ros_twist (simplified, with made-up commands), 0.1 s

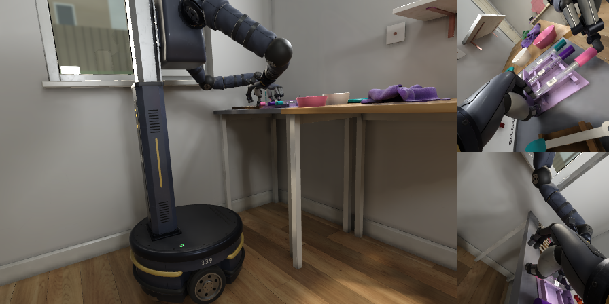R 428 43 817, 16 45 -88, -18 89 43, 37, tips 8 19 124, 24 71 125, 6 71 125, -10 40 66, -22 39 60. L 600 75 807, 10 -29 -95, -16 94 -30, 6, tips 15 -31 124, 16 -60 125, 7 -43 74, -10 -40 66, -21 -39 59. Base. Camera -304 -1181 807, 41 89 -17, 90 -43 -6

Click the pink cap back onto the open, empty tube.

right_twist: {linear: {x: -0.079, y: -0.013, z: 0.003}, angular: {x: 0.00, y: 0.00, z: 0.00}}
right_gripper: {position: 0.038}
right_thumb: {thumb_x: 0.012, thumb_y: 0.004, thumb_z: 0.002}
right_index: {index_x: 0.000, index_y: 0.000, index_z: 0.000}
right_middle: {middle_x: 0.000, middle_y: 0.000, middle_z: 0.000}
right_ring: {ring_x: 0.000, ring_y: 0.000, ring_z: 0.000}
right_little: {little_x: 0.000, little_y: 0.000, little_z: 0.000}
left_twist: {linear: {x: 0.018, y: 0.005, z: 0.011}, angular: {x: -0.02, y: 0.00, z: 0.42}}
left_gripper: {position: 0.004}
left_thumb: {thumb_x: 0.000, thumb_y: 0.000, thumb_z: 0.000}
left_index: {index_x: 0.000, index_y: 0.000, index_z: 0.000}
left_middle: {middle_x: 0.000, middle_y: 0.000, middle_z: 0.000}
left_ring: {ring_x: 0.000, ring_y: 0.000, ring_z: 0.000}
left_little: {little_x: 0.000, little_y: 0.000, little_z: 0.000}
cmd_vel: {linear: {x: 0.000, y: 0.000}, angular: {z: 0.00}}
